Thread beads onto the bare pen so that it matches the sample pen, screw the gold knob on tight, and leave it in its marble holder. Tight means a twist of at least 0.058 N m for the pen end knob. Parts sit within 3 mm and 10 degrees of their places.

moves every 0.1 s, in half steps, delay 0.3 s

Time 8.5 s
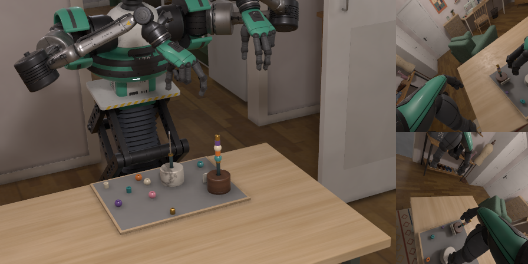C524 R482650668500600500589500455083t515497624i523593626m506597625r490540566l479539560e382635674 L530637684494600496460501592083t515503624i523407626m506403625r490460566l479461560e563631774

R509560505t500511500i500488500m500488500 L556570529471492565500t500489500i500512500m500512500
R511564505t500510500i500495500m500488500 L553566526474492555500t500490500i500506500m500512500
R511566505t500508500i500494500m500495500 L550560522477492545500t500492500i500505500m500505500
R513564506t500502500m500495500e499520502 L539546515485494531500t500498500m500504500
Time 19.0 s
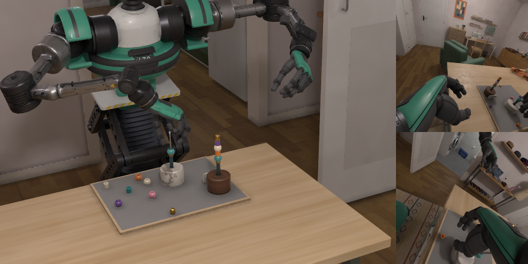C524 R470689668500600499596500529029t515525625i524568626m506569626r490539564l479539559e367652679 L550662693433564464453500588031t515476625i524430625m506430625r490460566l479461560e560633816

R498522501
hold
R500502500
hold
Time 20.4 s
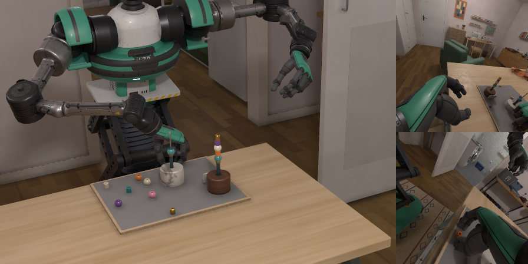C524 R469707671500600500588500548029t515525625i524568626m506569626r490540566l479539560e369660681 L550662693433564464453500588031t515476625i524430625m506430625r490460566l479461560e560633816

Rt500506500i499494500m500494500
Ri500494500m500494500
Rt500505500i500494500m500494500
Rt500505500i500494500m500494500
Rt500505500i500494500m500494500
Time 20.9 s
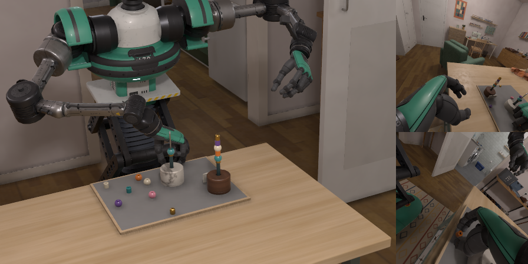C524 R469708671500600500588500548020t515529625i523564626m506564626r490540566l479539560e370661681 L550662693433564464453500588031t515476625i524430625m506430625r490460566l479461560e560633816

Rt500505500i500493500m500494500
Rt500500499i500496499m500494499
Rt500505498m500498498l500500499
R500504500t500508497i499498498m500498498r500500497l501500497
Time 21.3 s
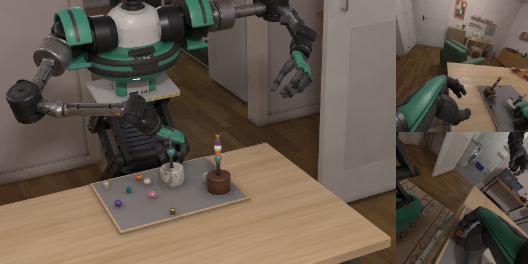C524 R469707671500600500588500548009t515534625i524558626m506557626r490540566l479539560e369661681 L550662693433564464453500588031t515476625i524430625m506430625r490460566l479461560e560633816

R500502500m500499499
R500492500500504500500t501508498i499497499r500500497l501500497
R500478500500508500500t501507499m500497499r500500497l500500497e493482496
R501456498500518500500
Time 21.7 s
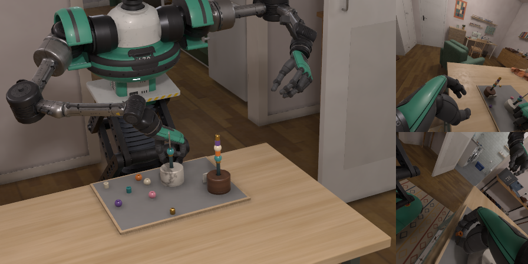C524 R469708671500600500588500548007t515534624i524556625m506556625r490540564l479539558e369661681 L550662693433564464453500588031t515476625i524430625m506430625r490460566l479461560e560633816

R500438494500528500500
R499416487500544500500r500501499l500501499
R501402482500558500500
R502398471500566500500
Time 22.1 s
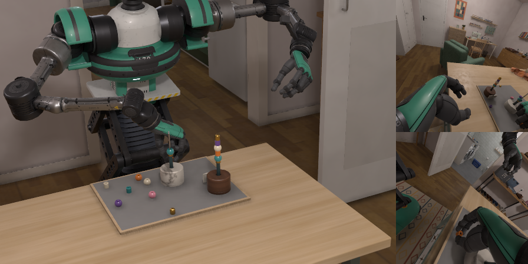C524 R469701671500600500592500540007t515535625i524556626m507557626r490540561l479539555e368658680 L550662693433564464453500588031t515476625i524430625m506430625r490460566l479461560e560633816

R503402461500570500500t502506498r500501499l500501499
R503408447500568500500e503452488
R504418437500564500500e514454487
R504440435500550500500
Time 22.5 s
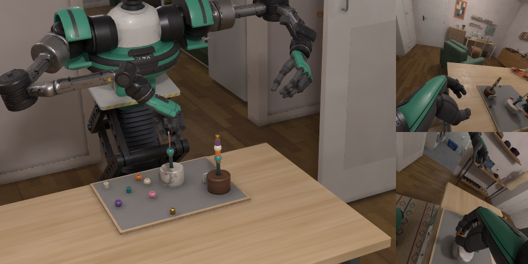C524 R469682666500600500600500501007t515535625i524556626m507557626r490541560l478540554e364651680 L550662693433564464453500588031t515476625i524430625m506430625r490460566l479461560e560633816

R504462443500536500500
R503490461500522500500
R500508477500512500500
hold
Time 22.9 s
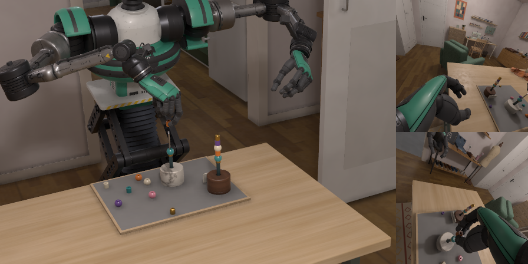C524 R470667654500600500592500462007t515535624i524556626m507557626r490541559l478541553e367643677 L550662693433564464453500588031t515476625i524430625m506430625r490460566l479461560e560633816

hold
R500502500498500499500
hold
hold
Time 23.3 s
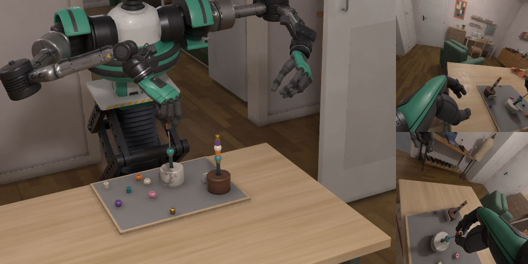C524 R470667650500600501589500455007t516535624i524556626m507557626r490541559l478541553e368642677 L550662693433564464453500588031t515476625i524430625m506430625r490460566l479461560e560633816

R498506499
R496510499
R498512499
R500512500
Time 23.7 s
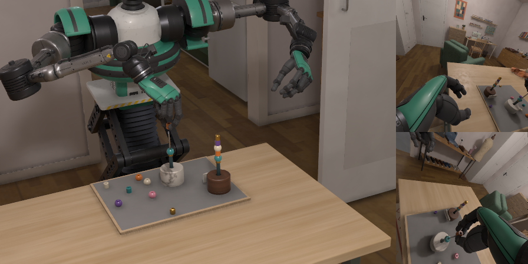C524 R470667650500600500589500455007t516535624i524556626m507557626r490541559l478541553e368642677 L550662693433564464453500588031t515476625i524430625m506430625r490460566l479461560e560633816

R500512500
R499514502
R499518502
R500522500m499496498
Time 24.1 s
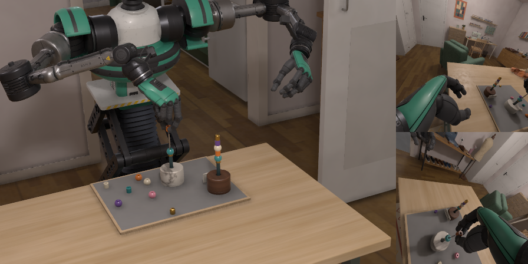C524 R470669649500600500589500455007t516535624i524556626m507557626r490541559l478541553e368643677 L550662693433564464453500588031t515476625i524430625m506430625r490460566l479461560e560633816

R500530500
R500536500
R501538502
R500536500
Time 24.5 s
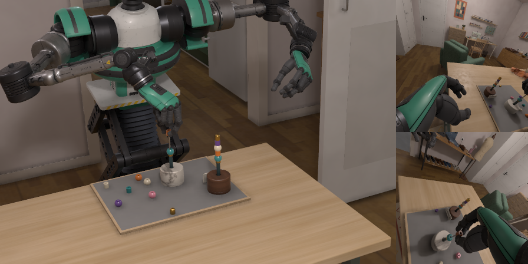C524 R470672649500600500589500455006t516535624i524556626m506556625r490541559l478541553e367644677 L550662693433564464453500588031t515476625i524430625m506430625r490460566l479461560e560633816

R500532500
R500526500
R500516500
hold
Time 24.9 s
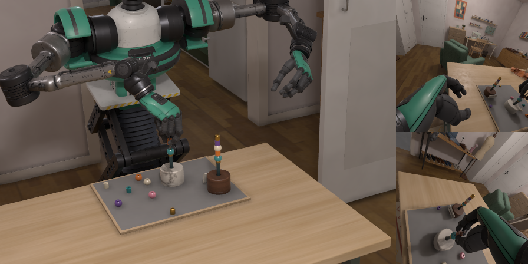C524 R470680650500600500589500455006t516535624i524557626m506555625r490541559l478541553e367647678 L550662693433564464453500588031t515476625i524430625m506430625r490460566l479461560e560633816

R500502500
hold
hold
Rt501504499i499497499m500499499
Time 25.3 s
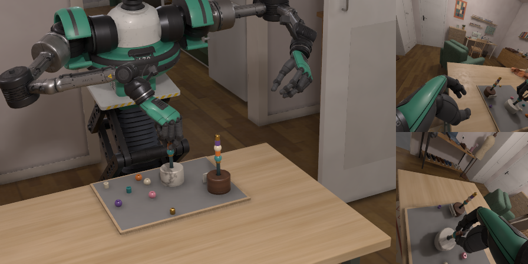C524 R470682649500600500589500455006t516535624i524557626m506555625r490541559l478541553e366648678 L550662693433564464453500588031t515476625i524430625m506430625r490460566l479461560e560633816

R500498500t500501500i500499500m500499500
Rt500499500i500501500m500501500
Rt500499500i500501500m500501500
R500494500500506500500t500498500i500502500m500502500
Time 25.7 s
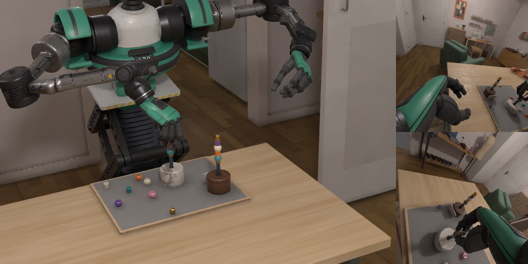C524 R470682649500600500589500455006t515535624i524557626m506555625r490541559l478541553e366648678 L550662693433564464453500588031t515476625i524430625m506430625r490460566l479461560e560633816

R499486498500514500500t500498500i500503500m500503500
R492476491500528500500t500494500i500507500m500508500r500500501l500499501e499480498
R483474487500540500500t500491500i500510500m500511500r500500502l500500502
R470490487500552500500t500493500l500500503
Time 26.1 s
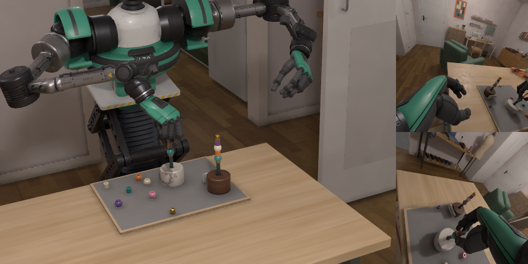C524 R470681649500600500588500453010t515533625i524559626m506557625r490541559l478541553e367648678 L550662693433564464453500588031t515476625i524430625m506430625r490460566l479461560e560633816

R461516491500560500500r500500502l500500503
R457534496500568500500m501502500r500500502
R463540500499572502500l500500502
R468544503499574502500r500500502
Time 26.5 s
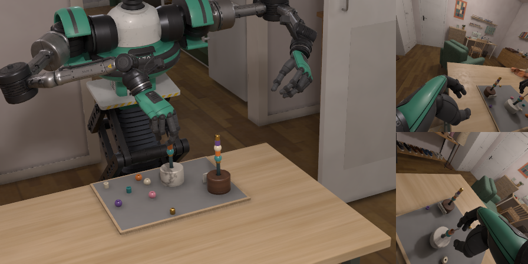C524 R466677647500600500570500429029t515525625i524568626m506568625r490541561l478540556e366645678 L550662693433564464453500588031t515476625i524430625m506430625r490460566l479461560e560633816

R472546504499574502500r500500502e529512492
R474552503502574501500e534516491
R477554502502572501500r500499502l501499502e540522493
R480560503501568502500e543530496
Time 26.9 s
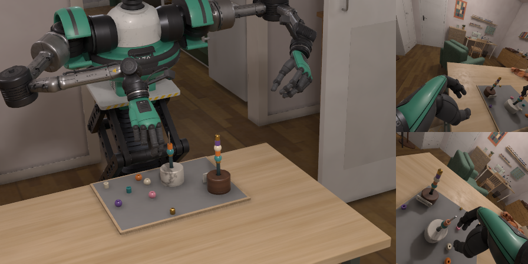C524 R458685647501600500528500404030t515524625i524569626m507569625r490541563l478540558e366648679 L550662693433564464453500588031t515476625i524430625m506430625r490460566l479461560e560633816

R487560502499560502500l501499501e542528497
R491552502499544502500
R496536501499528502500
R500518500
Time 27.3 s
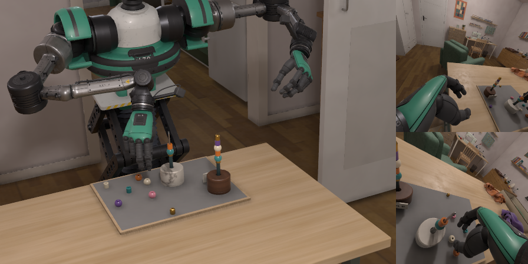C524 R454695647501600500480500402030t515524625i524569626m507569625r490540566l479539560e372652678 L550662693433565464453500588031t515476625i524430625m506430625r490460566l479461560e560633816

hold
hold
R499502502
hold
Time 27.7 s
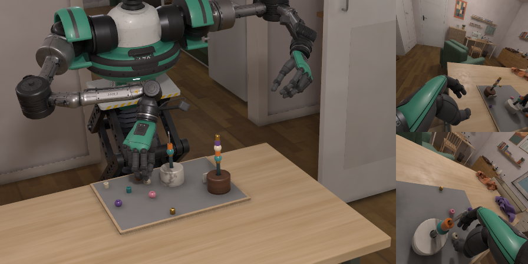C524 R453702647500600500463500407030t515524625i524569626m507569625r490540566l479539560e377656678 L550662693433564464453500588031t515476625i524430625m506430625r490460566l479461560e560633816

R499510502
R499524502
R498534501
R498532501502500499500
R498522501
hold
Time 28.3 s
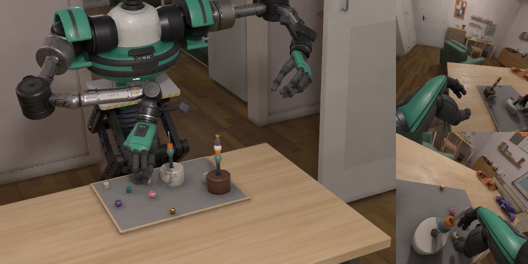C524 R453703647500600500463500407030t515524625i524569626m507569625r490540566l479539560e377657678 L550662693433564464453500588031t515476625i524430625m506430625r490460566l479461560e560633816

hold
Ri499500499
R500502500
hold
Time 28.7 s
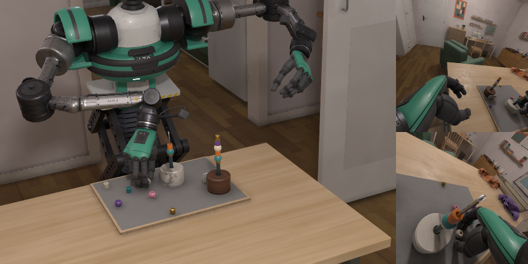C524 R453708648500600501463501407030t515524625i524569626m507569625r490540566l479539560e377659679 L550662693433564464453500588031t515476625i524430625m506430625r490460566l479461560e560633816

Rt500503500i500498500m500497500
Rt500506500i500497500m500495500
Ri500497500m500495500
Rt500505500i500496500m500495500
